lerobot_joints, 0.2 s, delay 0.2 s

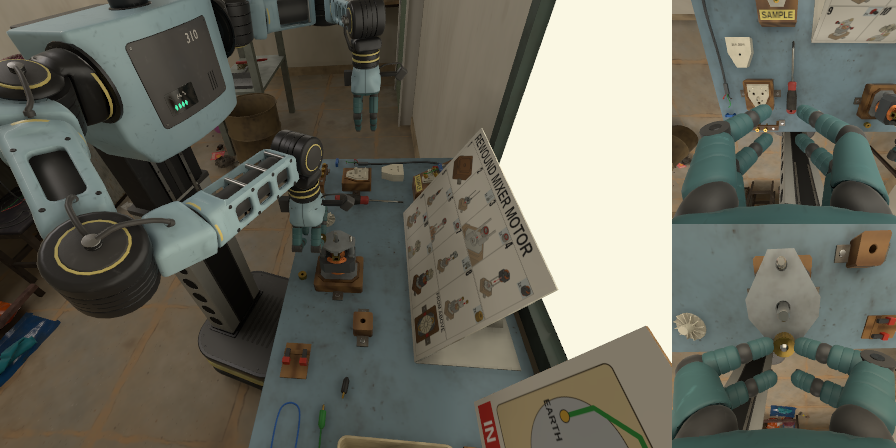R joints 66 36 -87 115 -113 88 -26, 377 -84 125, 0 0 -100, 24 -97 0, 15, tips 19 -16 110, 19 16 110, -19 15 109, -19 -15 109. L joints 83 64 -81 122 -91 94 -18, 403 229 250, 0 0 -100, 25 -97 0, 25, tips 19 21 131, 19 -21 131, -19 -21 131, -19 21 131. Torso joints 777. Base. Camera 611 -478 619, -29 65 -70, 94 34 -7
{"right_j1.pos": 65.8, "right_j2.pos": 36.5, "right_j3.pos": -87.2, "right_j4.pos": 114.9, "right_j5.pos": -112.8, "right_j6.pos": 87.6, "right_j7.pos": -25.7, "right_grip.pos": 14, "right_thumb_x.pos": 19.0, "right_thumb_y.pos": -15.7, "right_thumb_z.pos": 109.9, "right_index_x.pos": 18.6, "right_index_y.pos": 15.8, "right_index_z.pos": 109.6, "right_middle_x.pos": -18.6, "right_middle_y.pos": 14.5, "right_middle_z.pos": 108.8, "right_ring_x.pos": -18.6, "right_ring_y.pos": -14.5, "right_ring_z.pos": 108.9, "left_j1.pos": 82.8, "left_j2.pos": 63.8, "left_j3.pos": -80.9, "left_j4.pos": 122.0, "left_j5.pos": -91.4, "left_j6.pos": 94.0, "left_j7.pos": -17.9, "left_grip.pos": 22, "left_thumb_x.pos": 18.6, "left_thumb_y.pos": 20.6, "left_thumb_z.pos": 130.8, "left_index_x.pos": 18.6, "left_index_y.pos": -20.7, "left_index_z.pos": 130.9, "left_middle_x.pos": -18.6, "left_middle_y.pos": -20.8, "left_middle_z.pos": 131.1, "left_ring_x.pos": -18.6, "left_ring_y.pos": 21.0, "left_ring_z.pos": 130.8, "t1.pos": 777.4, "forward.pos": 0.0, "left.pos": 0.0, "turn_left.pos": 0.0}

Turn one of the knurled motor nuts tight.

{"right_j1.pos": 59.9, "right_j2.pos": 32.1, "right_j3.pos": -81.0, "right_j4.pos": 112.0, "right_j5.pos": -116.5, "right_j6.pos": 92.4, "right_j7.pos": 30.7, "right_grip.pos": 1, "right_thumb_x.pos": 18.0, "right_thumb_y.pos": -13.8, "right_thumb_z.pos": 109.3, "right_index_x.pos": 18.6, "right_index_y.pos": 13.2, "right_index_z.pos": 109.1, "right_middle_x.pos": -18.6, "right_middle_y.pos": 14.3, "right_middle_z.pos": 108.0, "right_ring_x.pos": -18.6, "right_ring_y.pos": -14.8, "right_ring_z.pos": 108.1, "left_j1.pos": 82.8, "left_j2.pos": 63.9, "left_j3.pos": -80.9, "left_j4.pos": 122.0, "left_j5.pos": -91.4, "left_j6.pos": 94.0, "left_j7.pos": -17.9, "left_grip.pos": 22, "left_thumb_x.pos": 18.6, "left_thumb_y.pos": 20.8, "left_thumb_z.pos": 130.8, "left_index_x.pos": 18.6, "left_index_y.pos": -20.2, "left_index_z.pos": 131.4, "left_middle_x.pos": -18.6, "left_middle_y.pos": -20.3, "left_middle_z.pos": 131.0, "left_ring_x.pos": -18.6, "left_ring_y.pos": 20.3, "left_ring_z.pos": 131.3, "t1.pos": 777.4, "forward.pos": 0.0, "left.pos": 0.0, "turn_left.pos": 0.0}
